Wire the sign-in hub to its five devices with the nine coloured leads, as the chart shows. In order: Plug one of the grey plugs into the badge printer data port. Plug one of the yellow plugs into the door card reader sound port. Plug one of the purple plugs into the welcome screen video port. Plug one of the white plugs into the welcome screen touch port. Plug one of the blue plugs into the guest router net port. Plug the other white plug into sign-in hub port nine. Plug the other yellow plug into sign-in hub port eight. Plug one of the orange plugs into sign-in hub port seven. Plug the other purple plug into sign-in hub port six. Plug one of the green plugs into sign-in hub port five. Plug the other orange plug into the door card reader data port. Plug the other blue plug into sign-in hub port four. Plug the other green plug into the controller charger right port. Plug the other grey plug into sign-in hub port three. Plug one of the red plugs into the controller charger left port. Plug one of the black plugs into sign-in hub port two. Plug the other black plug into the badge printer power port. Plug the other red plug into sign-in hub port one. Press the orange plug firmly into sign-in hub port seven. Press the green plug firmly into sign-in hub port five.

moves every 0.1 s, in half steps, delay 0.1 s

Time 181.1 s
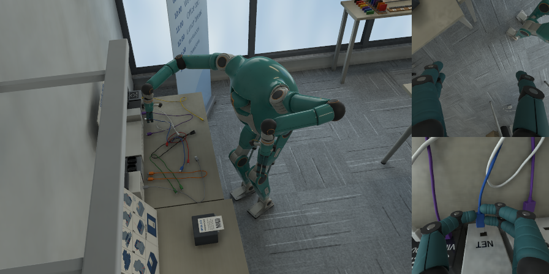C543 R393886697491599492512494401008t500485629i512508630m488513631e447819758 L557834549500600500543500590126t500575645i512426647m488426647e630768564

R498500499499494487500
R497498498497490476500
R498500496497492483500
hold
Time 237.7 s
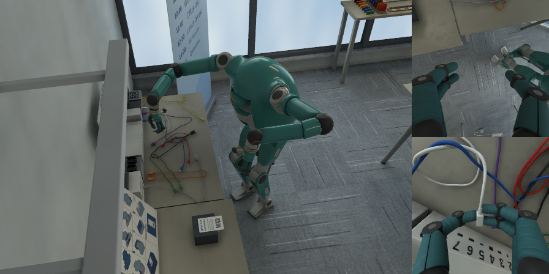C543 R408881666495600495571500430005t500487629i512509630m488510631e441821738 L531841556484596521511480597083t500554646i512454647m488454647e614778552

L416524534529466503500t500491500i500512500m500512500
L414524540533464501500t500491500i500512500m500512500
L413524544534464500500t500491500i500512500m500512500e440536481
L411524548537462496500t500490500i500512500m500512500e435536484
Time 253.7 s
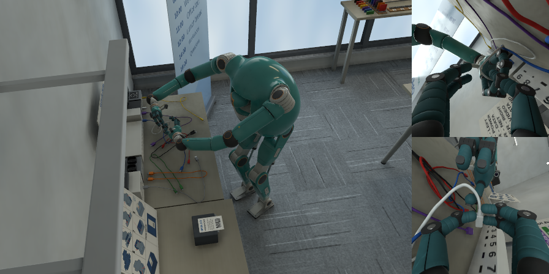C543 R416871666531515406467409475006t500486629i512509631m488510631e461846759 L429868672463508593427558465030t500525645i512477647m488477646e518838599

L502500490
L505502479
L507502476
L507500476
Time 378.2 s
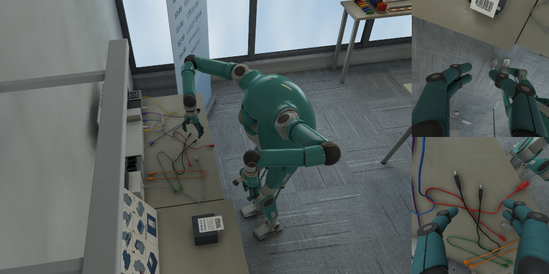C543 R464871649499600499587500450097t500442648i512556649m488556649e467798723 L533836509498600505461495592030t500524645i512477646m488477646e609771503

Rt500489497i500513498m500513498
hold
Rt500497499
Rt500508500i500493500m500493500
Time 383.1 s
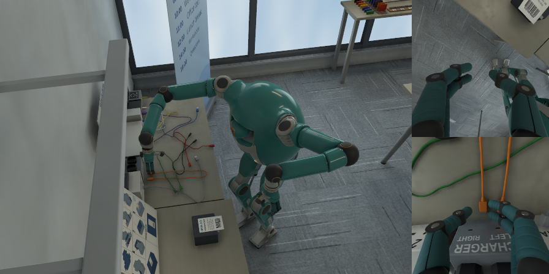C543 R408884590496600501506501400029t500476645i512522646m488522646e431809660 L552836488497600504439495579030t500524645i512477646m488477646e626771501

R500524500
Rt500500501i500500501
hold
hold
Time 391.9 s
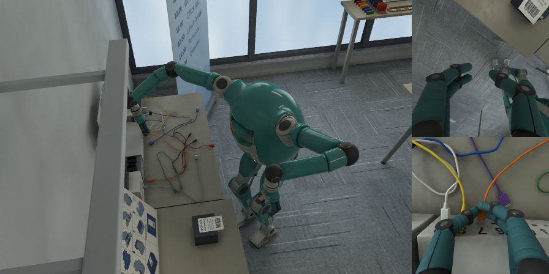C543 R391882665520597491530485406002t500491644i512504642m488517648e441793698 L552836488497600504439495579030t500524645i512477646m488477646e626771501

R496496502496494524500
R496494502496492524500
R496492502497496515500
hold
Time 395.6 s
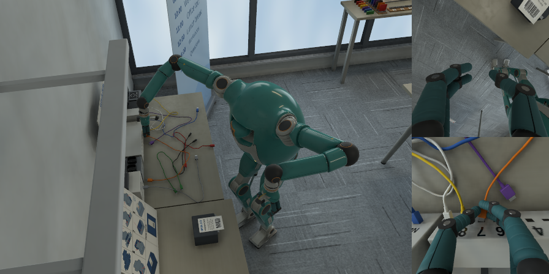C543 R391883664492600499515500401002t500493646i512505647m488519647e446786705 L552836488497600504439495579030t500524645i512477646m488477646e626771501

Rt500505497i500495498m500493498
Rt500505498i500495499
Rt500505498m500495499
Rt500504499
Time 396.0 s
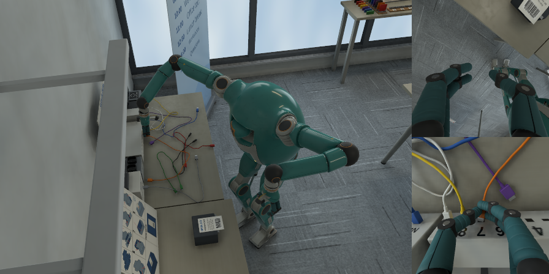C543 R391883664492600499515500401000t500495644i512503646m488515646e446786705 L552836488497600504439495579030t500524645i512477646m488477646e626771501

hold
Rm500496499
hold
Rt500505498
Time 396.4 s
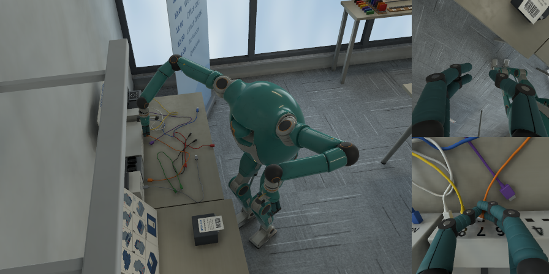C543 R391883664492600499515500401000t500494645i512503646m488514645e446786705 L552836488497600504439495579030t500524645i512477646m488477646e626771501

R503500499
R517500497501502496500
R533502494502504494500
R541502487502510494500
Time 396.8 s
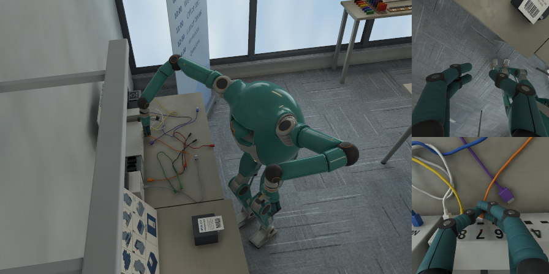C543 R394883663494600499514500401000t500494645i512503646m488514645e447786705 L552836488497600504439495579030t500524645i512477646m488477646e626771501

R541502480501514496500
R539502471501514496500
R539502469502514494500
R537504467501516491500
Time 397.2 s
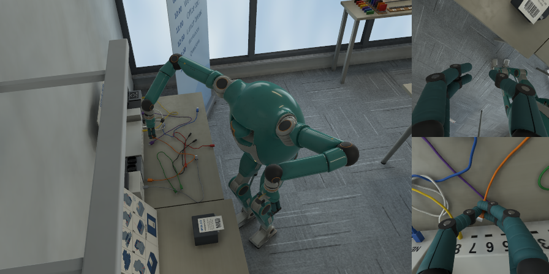C543 R403884658498600500505500400000t500494645i512503646m488514645e447785706 L552836488497600504439495579030t500524645i512477646m488477646e626771501

R534506465500516490500
R529508462499514487500
R527510461497514486500
R519518469497510486500e483512476
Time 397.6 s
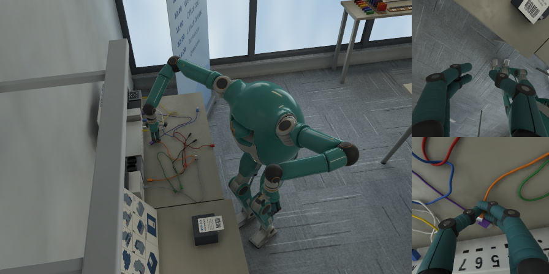C543 R410885650506600500493500400000t500494645i512503646m488514645e445787703 L552836488497600504439495579030t500524645i512477646m488477646e626771501

R514522480499506487500
R508514488500502493500
Rt500506497i500497499m500496499
Rt500507497i500495498m500495499
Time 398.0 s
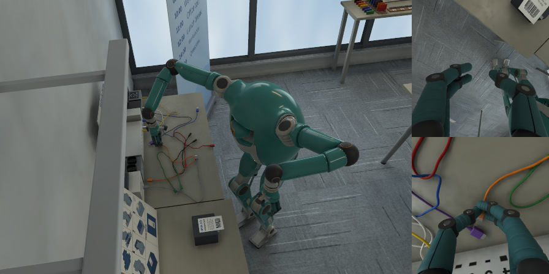C543 R413888646513599499489500401000t500495645i512502646m488514646e442789699 L552836488497600504439495579030t500524645i512477646m488477646e626771501

Rt500508496i500494497m500493498
Rt500507497i500495498m500494498
Rt500502499i500499499m500498499
Rt500499500i500501500m500501500
Rt500498500i500503500m500503500
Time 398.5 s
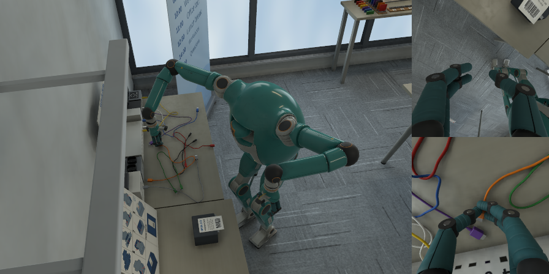C543 R413888646513599499489500401000t500495644i512502646m488514646e442790699 L552836488497600504439495579030t500524645i512477646m488477646e626771501

Rt500496500i500504500m500504500
Rt500495500i500505500m500505500
Rt500482501i500517501m500512500
Rt500480501i500520501m500509500
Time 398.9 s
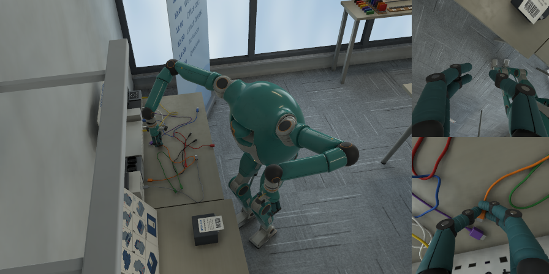C543 R413888646513599499489500401002t500493644i512505645m488518646e442790699 L552836488497600504439495579030t500524645i512477646m488477646e626771501

Rt500487501i500513501m500504501
Rt500497501m500498501
Rm500496501
hold
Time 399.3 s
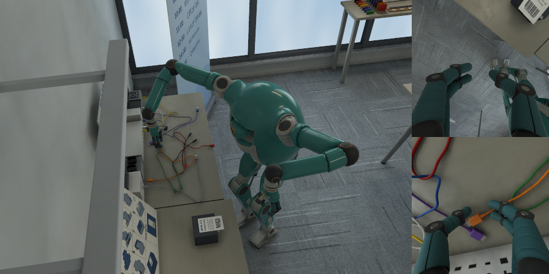C543 R413888646513599499489500401032t500475645i512522646m488525647e442790699 L552836488497600504439495579030t500524645i512477646m488477646e626771501

Rt500501500m500498500
hold
hold
hold
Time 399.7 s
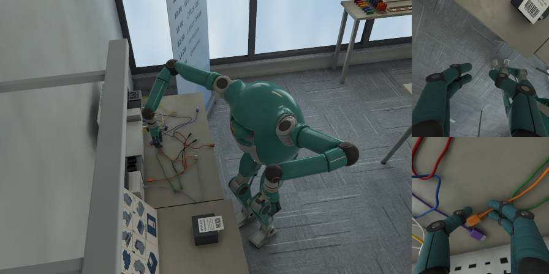C543 R413888646513599499489500401029t500477646i512522647m488523647e442790699 L552836488497600504439495579030t500524645i512477646m488477646e626771501

R500498500500502500500
R502478501502508511500
R502458501506512523500
R503454499506514526500
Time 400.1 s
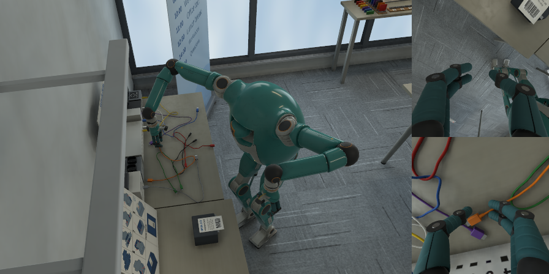C543 R413887646510599499487500401029t500477646i512522647m488523647e443788700 L551836488497600504439495579030t500524645i512477646m488477646e626771501

R503464499505512521500
R500480500502506511500
hold
hold
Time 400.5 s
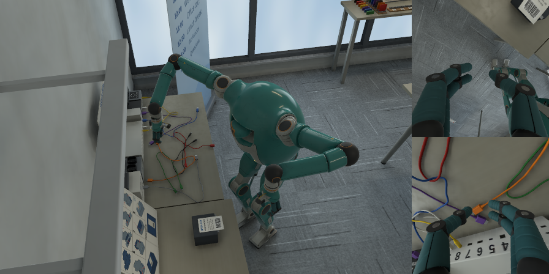C543 R413879646496600502479501402029t500477646i512522647m488522647e446784704 L552836488497600504439495579030t500524645i512477646m488477646e626771501

hold
hold
R497494501500520500500
R493490503500542500500
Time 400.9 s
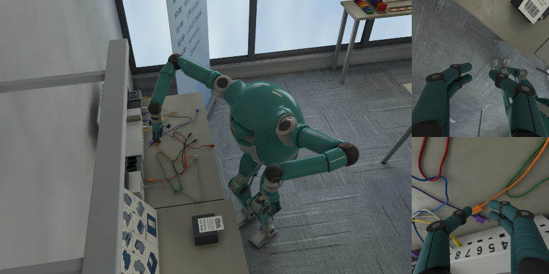C543 R413878646496600502477501403029t500477646i512522647m488522647e446784704 L552836488497600504439495579030t500524645i512477646m488477646e626771501

R489488505502562501500
R488490506502578501500
R487496505502584501500
R485502507502580501500
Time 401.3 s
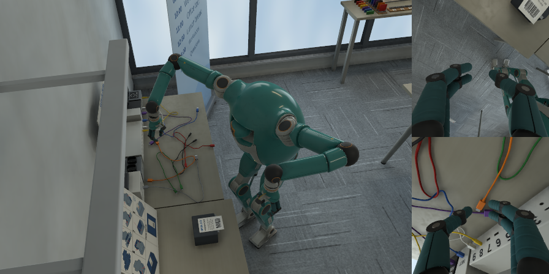C543 R411876648498600503433501426029t500477646i512522647m488522647e446784704 L552836488497600504439495579030t500524645i512477646m488477646e626771501

R487508505502566501500
R492510504502550501500
R496508502502528501500e497498493
hold
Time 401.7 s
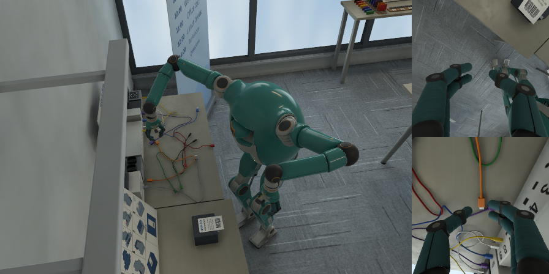C543 R409878649500600505407502463029t500477646i512522647m488522647e445785703 L552836488497600504439495579030t500524645i512477646m488477646e626771501

hold
hold
hold
R506526487t500502500i500499500m500498500
R513550475499498502500t500505499i500496499m500495499
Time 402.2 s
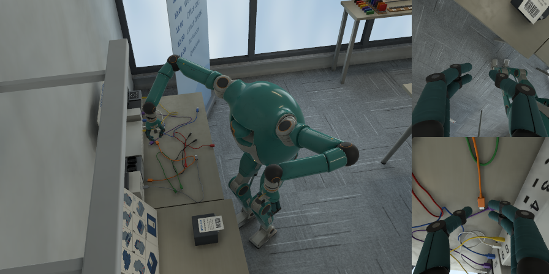C543 R409878648499600505407501465029t500477646i512522647m488522647e445785702 L552836488497600504439495579030t500524645i512477646m488477646e626771501

R509554480t500502500i500499500m500498500
R503542492t500505499i500496499m500496499
R498524506t500501500i500499500m500499500
R495508514t500505499i500497500m500496499
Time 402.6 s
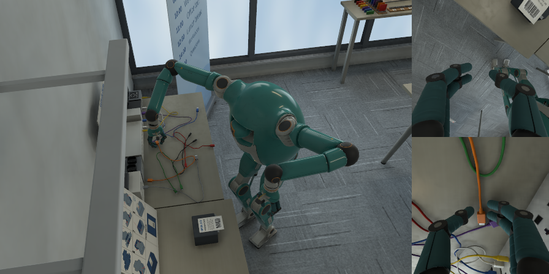C543 R410889645499600505407501464021t500481645i512519646m488519646e441790698 L552836488497600504439495579030t500524645i512477646m488477646e626771501

R492500519t500498501i500500501m500501501
R493500517
R497504508m500502500
R501506498t500499500m500501500
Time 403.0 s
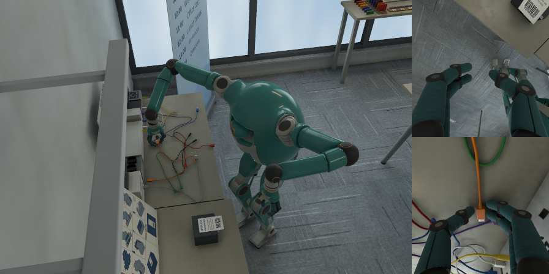C543 R409889648499600504407501464021t500480646i512518647m488518647e442789699 L552836488497600504439495579030t500524645i512477646m488477646e626771501

hold
hold
Ri500502501
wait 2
R502502501i500503501
R503500502501500498500
hold
R501504503
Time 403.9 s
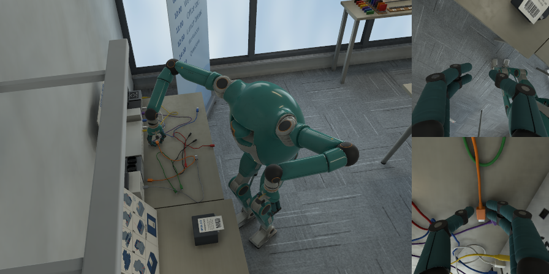C543 R409889648499600504407501464022t500480646i512519646m488519647e442789699 L552836488497600504439495579030t500524645i512477646m488477646e626771501

R499504502t500504500i500497501m500496500
Rt500505500i500496501m500495500
Rt500505500i500496500m500495500
Rt500505500i500495500m500495500
Rt500500499i500495500m500499500
